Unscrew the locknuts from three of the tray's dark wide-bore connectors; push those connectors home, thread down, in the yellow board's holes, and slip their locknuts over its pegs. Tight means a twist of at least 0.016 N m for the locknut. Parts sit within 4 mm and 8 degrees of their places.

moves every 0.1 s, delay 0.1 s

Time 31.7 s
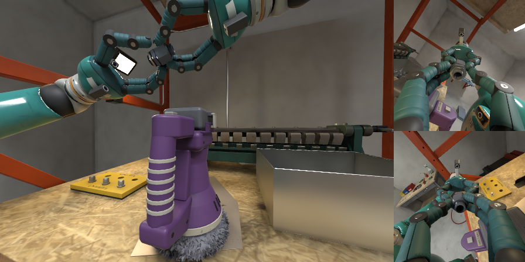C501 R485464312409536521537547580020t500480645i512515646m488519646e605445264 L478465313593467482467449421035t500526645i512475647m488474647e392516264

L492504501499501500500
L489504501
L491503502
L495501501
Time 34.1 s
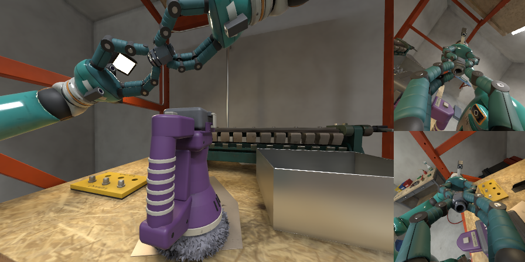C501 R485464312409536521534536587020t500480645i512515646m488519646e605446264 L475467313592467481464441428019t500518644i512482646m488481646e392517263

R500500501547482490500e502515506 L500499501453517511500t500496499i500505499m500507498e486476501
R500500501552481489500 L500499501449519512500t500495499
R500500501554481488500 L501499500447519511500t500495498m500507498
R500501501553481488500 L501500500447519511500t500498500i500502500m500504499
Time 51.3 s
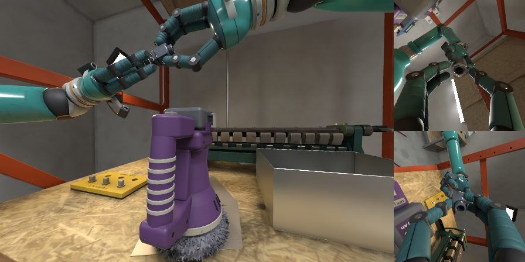C501 R485464312408533521475409533019t500481645i512515646m488519646e606465271 L476466314592467479493434575035t500527646i512474647m488474647e383497263

R500499500447520512500e501480494 L500500498553481489500
R500500500447519511500 L500501498552482489500
R500499501448519511500 L500500498552482489500e509521499
R500498501448520512500 L500500499553481489500
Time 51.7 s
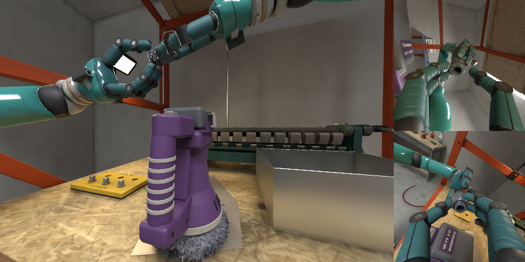C501 R485464312409535522507461592019t500481645i512515646m488519646e606457269 L475466313593468481467406499035t500527646i512474647m488474647e385506263

R500499501449519511500 L501501499551482489500t500495500i500505500m500504500
R500501501459515509500 L501502499541486491500t500494500i500506500m500505500
R500500501471511506500e499488496 L500501500529489494500m500505500
R500500500484506503500 L500500500515494497500t500494500i500506500m500505500
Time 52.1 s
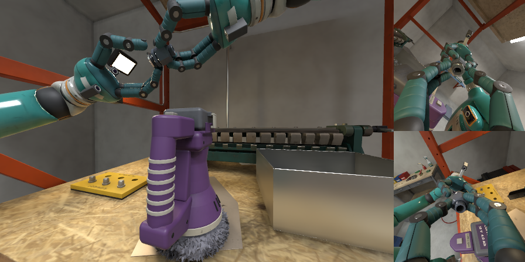C501 R485464312409536521534534588019t500481645i512515646m488519646e606451267 L475466313593467482464439429029t500523646i512477647m488477647e391516262

Li500501500m500505500
Lt500498499i500502499m500501500
R501500500502499500500 L501500500498501500500t500497498i500504498m500502499
R500500500511496498500 L500500500489504502500t500494497i500508497m500504498
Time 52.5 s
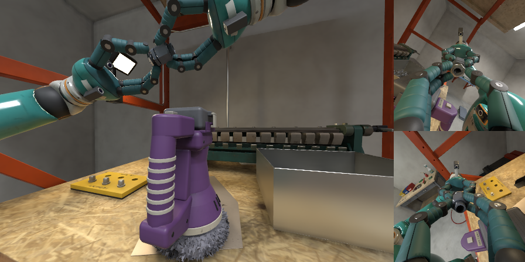C501 R485463312409536521537547580019t500481645i512515646m488519646e605449266 L475466313593467483467451419022t500519646i512479647m488481647e392518262

R500500500523492495500 L500500500477508505500t500492497m500505498e491486499
R500500499537487492500 L499499500463513508500i500508498
R500500499548482489500 L499499501452517510500m500504499
R501502500551481488500e502517506 L499501502449519510500
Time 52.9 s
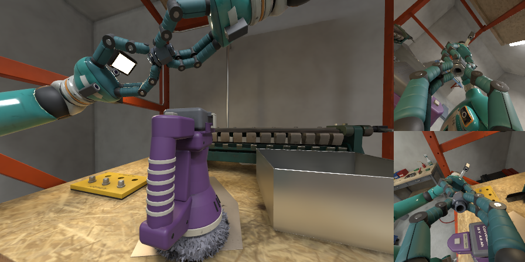C501 R485463312409535522528514595019t500481645i512515646m488519646e606452267 L475466313593467482463425445019t500517645i512480646m488482646e389513262

R501501500552481489500 L499499502448519510500
R501501500553480489500 L499499501447519511500e490474501
R500500500552481489500 L500499501448519511500
R500501500552481489500e499516505 L500500501448519511500
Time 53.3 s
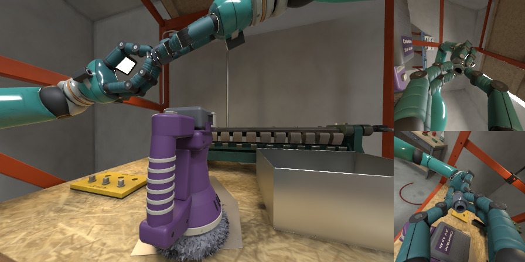C501 R485464311408534522496438579019t500481645i512515646m488519646e607461269 L475466314592467480473408527019t500517645i512480647m488482646e384503263

R501502501552481488500 L500502501447519511500
R501500501552481488500 L500500501448519511500
R501499501553480488500e497517505 L500500500448519511500e497478501
R501501501552481489500 L500501499448519511500
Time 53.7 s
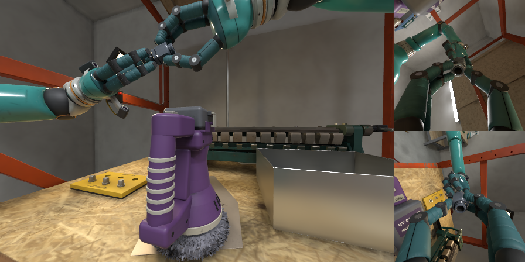C501 R485464311408533521468406506020t500481645i512515646m488519646e606468272 L476466314592466479504456590019t500518645i512481647m488483646e382494264

R500500501552481489500 L500501499448519511500
R500501502553481488500e495513504 L500502499448519511500
R500500502553481488500 L500501499448519511500
R501499502553480488500 L500501498447520511500
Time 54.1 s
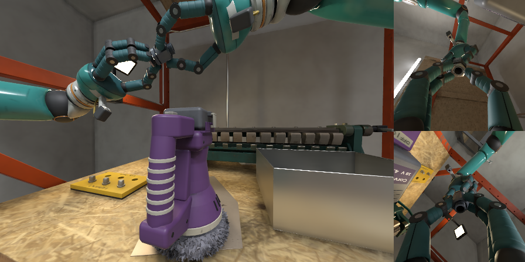C501 R486464312407533519464439429020t500481645i512515646m488519646e604475274 L476467314591465480533534588019t500518645i512481647m488483646e381486264

R501500502553480488500e495510504 L500502498447520511500
R500500502552481489500 L500501498448519511500
R500499502552481489500 L500500497448519511500e499482499
R500499501552481489500 L500500497448519510500
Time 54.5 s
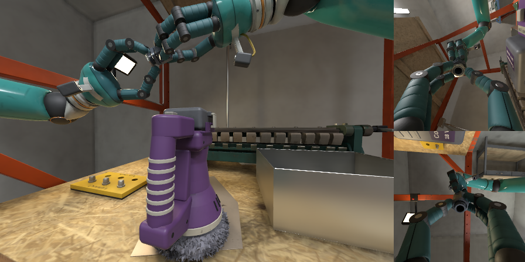C501 R486464312408534517488516402020t500481645i512515646m488519646e601480276 L476467314591464481540589523019t500518645i512481647m488483646e381480264

R500499501551482489500e497503502 L500500497450518510500
R500500501541486491500 L500500498459515508500
R500499500530490493500 L500499498471511506500
R500500500516494496500 L500500498485507503500
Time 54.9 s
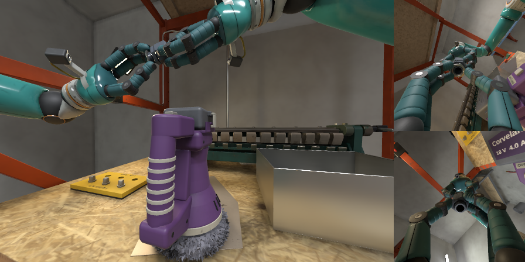C501 R486464312408535518518577438020t500481645i512515646m488519646e599482277 L476467314592464483523582448019t500518645i512481647m488483646e381474263

L500500499495503501500
hold
R501500501500501500500
hold
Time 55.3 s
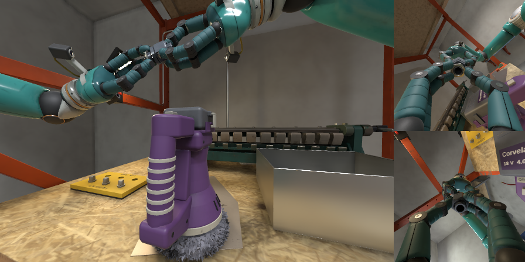C501 R485464312408536518523584451020t500481645i512515646m488519646e598483277 L476467313592464482517575436019t500518645i512481647m488483646e381473263

hold
Lt500495498i500506498m500502499
Lt500498500i500502500m500501500
Lt500501500i500499500m500499500
R500500500 Lt500502500i500498500m500498500
Lt500503500i500497500m500497500
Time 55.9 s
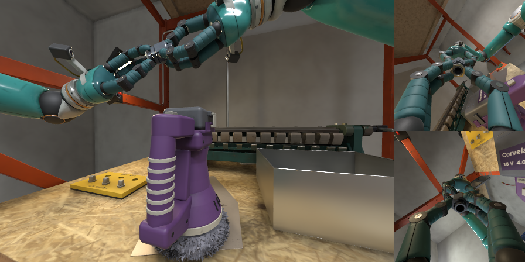C501 R486464312408536518523584451020t500481645i512515646m488519646e598483277 L476467313592464482517575436021t500519645i512480647m488482646e381473264

Lt500504500i500496500m500496500
Lt500506500i500495500m500494500
Lm500494500
Lm500496500
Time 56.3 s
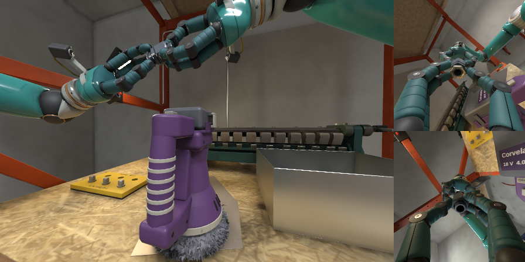C501 R486464313408536518523584451020t500481645i512515646m488519646e599483277 L476467313591464482517575436031t500524645i512476647m488477646e381473264

L500500500m500499500
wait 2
R500500500498500501500 L500500500502499500500
R500500500489504503500 L500500500511496498500
R500501500477509505500 L500500500523492495500
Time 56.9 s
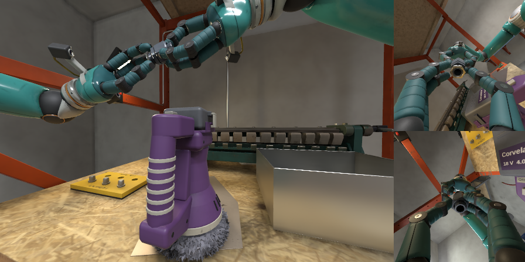C501 R486464312408536518523584450020t500481645i512515646m488519646e599483277 L476467313592464482517576437035t500526645i512474647m488474646e381473263

R500501500463514508500e504494497 L501501501537486492500e500508501
R500501499453517510500 L500500502547483490500
R501500499449519511500 L500499501552481490500
R501501500448519511500e506493496 L500500501552481489500
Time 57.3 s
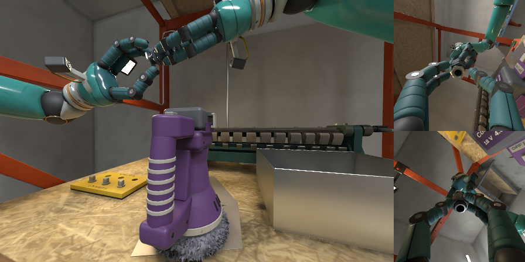C501 R486464312408535518501548412020t500481645i512515646m488519646e600481276 L476467313591464481535593488035t500526645i512474647m488474646e381477264

R500500499448519512500 L500499501552481489500
R500500499448520512500e507489496 L500499502553481489500
R499501499447520511500 L500500502553481490500
R500500499447519512500e506487496 L500499501553481489500e501513500
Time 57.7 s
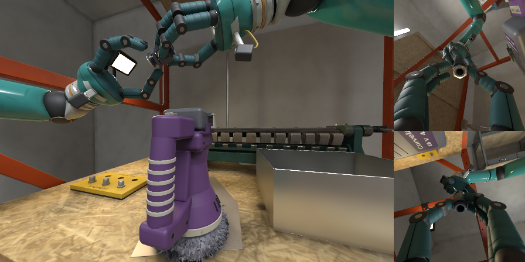C501 R486464312407533519471470409020t500481645i512515646m488519646e603478275 L476467314591464479540563566035t500526645i512474647m488474646e381484264

R500498498447519512500 L499498500553481489500
R500500499447520512500 L500499500553481489500
R499500499447520512500 L500500500552481489500
R500499500448519511500e504482495 L500499500552481489500
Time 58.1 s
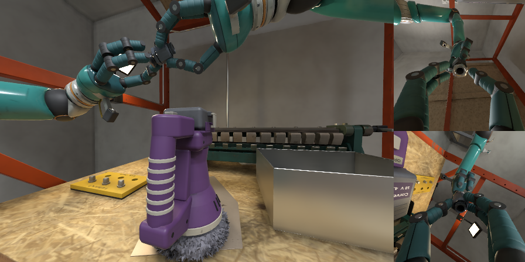C501 R486464312408532520463412471020t500481645i512515646m488519646e605472273 L476466314592466479518487598035t500526645i512474647m488474646e382490264

R500499500448519511500 L499499499552481489500e502516498
R500499500447520512500 L499500498553481489500
R499498499448519512500 L500500498552481489500
R500499500447519511500 L501501499552481489500
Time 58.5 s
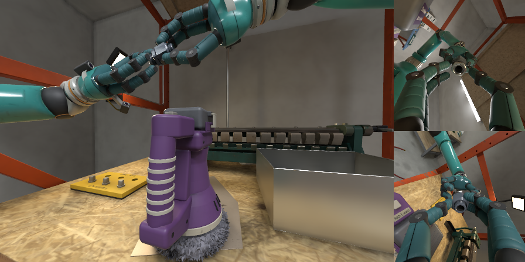C501 R485464312408533522482417552020t500481645i512515646m488519646e606464270 L475466314592467480485420559035t500526645i512474647m488474646e383498263

R500499501447520511500e500479494 L500500499553481489500e507520499
R500499501448520511500 L500500498552481489500
R500499500448519512500 L500500498552482489500
R500500501449519511500e499483494 L501502499551482490500t500497500i500505499m500503500
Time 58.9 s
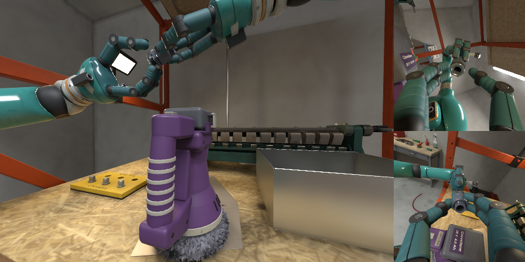C501 R485463312409535522515480597020t500481645i512515646m488519646e606456268 L475466313593467482464410478035t500526645i512474647m488474646e386508262

R500500501459516509500 L501501500541485492500t500496500i500506499m500509500
R500499501471512507500 L500500499530489494500
R500501500484506503500 L500501499515495497500t500496500i500505500m500504500
L500500500505499499500t500496500i500501500m500504500
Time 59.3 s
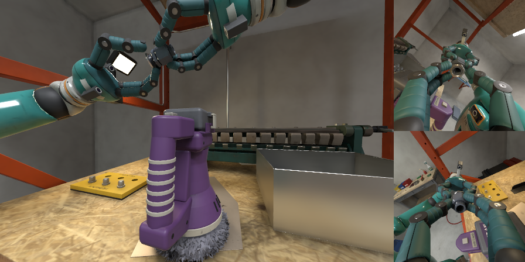C501 R485464312409536521536543583020t500481645i512515646m488519646e606451266 L475467313593467483467447422026t500523645i512478646m488480646e391517262

Lt500496500i500499500m500499500
R500501500502499500500 L500500500498501500500t500501500i500501500m500501500
R500500500511496498500i500483493m500475489 L500499499489504502500t500498499i500504499m500503499
R500500500523491495500 L500499500477508505500t500498499i500505499
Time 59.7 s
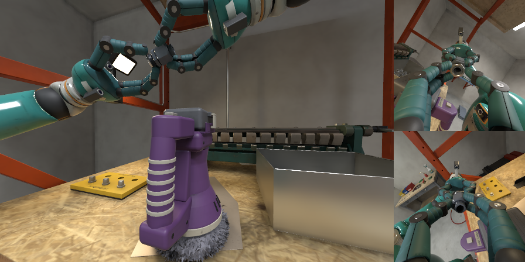C501 R485464312409536521537546581020t500481645i512515646m488519646e606450266 L475467313593467482467450420023t500519645i512478647m488481647e392517262

R500500499537486491500e501510503 L499499501463513507500m500503499e487481500
R500501500547483489500 L499499501452517510500
R500501499552481489500 L499499501448518511500t500498499i500504499m500503499
R501501499552481489500e502517505 L500499502448518511500t500497499i500505499
